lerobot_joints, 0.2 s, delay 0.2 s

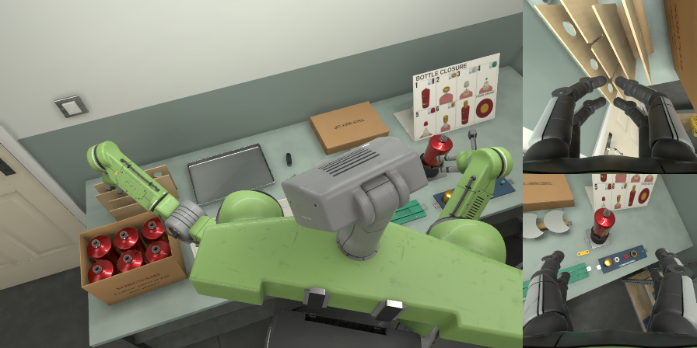R joints 25 -32 96 64 42 -105 88, 553 -374 360, 64 -14 -75, 13 -95 29, 126, tips 18 -74 147, 18 74 147, -18 74 147, -18 -74 147. L joints 66 28 41 47 46 -118 -25, 359 762 272, 24 28 -93, -97 4 -24, 11, tips 18 14 146, 18 -13 145, -18 -13 145, -18 14 145. Torso joints 769. Base. Camera -234 78 1297, 56 16 -82, 19 -98 -6
{"right_j1.pos": 24.7, "right_j2.pos": -32.3, "right_j3.pos": 96.3, "right_j4.pos": 63.7, "right_j5.pos": 41.5, "right_j6.pos": -105.3, "right_j7.pos": 87.6, "right_grip.pos": 100, "right_thumb_x.pos": 18.4, "right_thumb_y.pos": -73.8, "right_thumb_z.pos": 146.7, "right_index_x.pos": 18.4, "right_index_y.pos": 73.7, "right_index_z.pos": 146.7, "right_middle_x.pos": -18.4, "right_middle_y.pos": 73.7, "right_middle_z.pos": 146.7, "right_ring_x.pos": -18.4, "right_ring_y.pos": -73.7, "right_ring_z.pos": 146.7, "left_j1.pos": 66.3, "left_j2.pos": 27.9, "left_j3.pos": 41.4, "left_j4.pos": 47.5, "left_j5.pos": 45.8, "left_j6.pos": -117.7, "left_j7.pos": -25.2, "left_grip.pos": 9, "left_thumb_x.pos": 18.0, "left_thumb_y.pos": 14.5, "left_thumb_z.pos": 145.8, "left_index_x.pos": 18.4, "left_index_y.pos": -13.0, "left_index_z.pos": 145.0, "left_middle_x.pos": -18.4, "left_middle_y.pos": -13.0, "left_middle_z.pos": 145.3, "left_ring_x.pos": -18.4, "left_ring_y.pos": 13.6, "left_ring_z.pos": 145.2, "t1.pos": 768.8, "forward.pos": 0.0, "left.pos": 0.0, "turn_left.pos": 0.0}

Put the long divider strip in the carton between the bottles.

{"right_j1.pos": 24.8, "right_j2.pos": -32.4, "right_j3.pos": 96.3, "right_j4.pos": 63.7, "right_j5.pos": 41.6, "right_j6.pos": -105.4, "right_j7.pos": 87.5, "right_grip.pos": 100, "right_thumb_x.pos": 18.4, "right_thumb_y.pos": -73.8, "right_thumb_z.pos": 146.7, "right_index_x.pos": 18.4, "right_index_y.pos": 73.6, "right_index_z.pos": 146.7, "right_middle_x.pos": -18.4, "right_middle_y.pos": 73.6, "right_middle_z.pos": 146.7, "right_ring_x.pos": -18.4, "right_ring_y.pos": -73.6, "right_ring_z.pos": 146.7, "left_j1.pos": 60.2, "left_j2.pos": 44.3, "left_j3.pos": 29.5, "left_j4.pos": 30.6, "left_j5.pos": 32.7, "left_j6.pos": -110.3, "left_j7.pos": 0.1, "left_grip.pos": 14, "left_thumb_x.pos": 18.0, "left_thumb_y.pos": 16.8, "left_thumb_z.pos": 146.9, "left_index_x.pos": 18.4, "left_index_y.pos": -16.8, "left_index_z.pos": 146.5, "left_middle_x.pos": -18.4, "left_middle_y.pos": -17.3, "left_middle_z.pos": 146.7, "left_ring_x.pos": -18.4, "left_ring_y.pos": 17.3, "left_ring_z.pos": 146.5, "t1.pos": 768.7, "forward.pos": -0.1, "left.pos": 0.1, "turn_left.pos": 0.0}
